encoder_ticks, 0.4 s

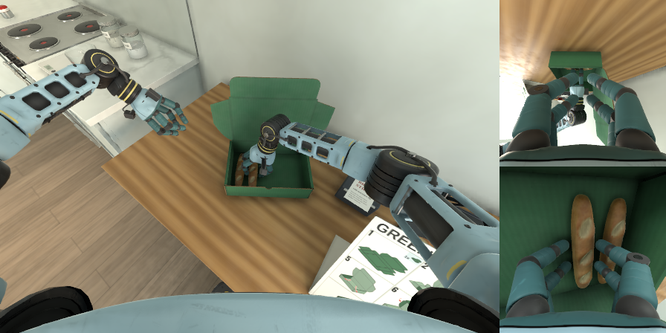R joints 62 15 -84 63 -104 65 139, 527 -15 24, 1 26 -97, 5 97 26, 36, tips 19 -26 130, 19 26 130, -19 26 131, -19 -26 131. L joints 81 49 -85 68 -57 76 10, 562 217 210, -3 -62 -79, 100 -4 0, 11, tips 19 14 131, 19 -14 131, -19 -14 131, -19 13 131. Torso joints 795. Base. Head 0 56. Camera 126 2 642, 56 0 -83, 0 -100 0
2757,2217,1092,2766,870,2791,3630,36,19,-26,130,19,26,130,-19,26,131,-19,-26,131,2965,2604,1077,2822,1394,2914,2166,11,19,14,131,19,-14,131,-19,-14,131,-19,13,131,795,0,0,2048,2049,2685

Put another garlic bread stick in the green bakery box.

2805,2292,1116,2888,892,2858,3666,40,19,-29,130,19,29,130,-19,29,131,-19,-30,131,2965,2605,1077,2824,1394,2913,2166,11,19,14,131,19,-14,132,-19,-14,131,-19,14,131,795,0,0,2048,2050,2685
